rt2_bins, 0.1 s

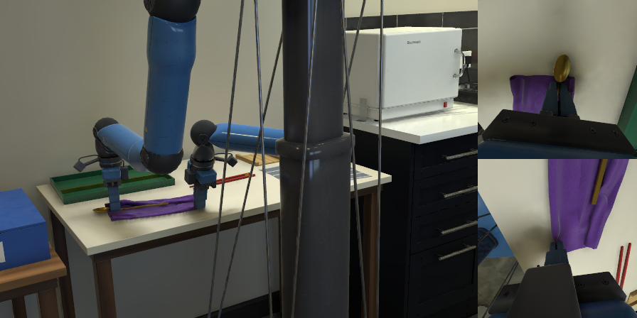R 328 -5 21, 25 -5 -97, 95 -20 26, 2. L 497 174 19, 0 -1 -100, 87 -49 1, 8. Base. Camera -932 917 568, 73 -63 -26, -66 -75 -4

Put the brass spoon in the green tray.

0 128 128 128 128 128 128 255 130 131 128 128 128 128 255 128 128 128
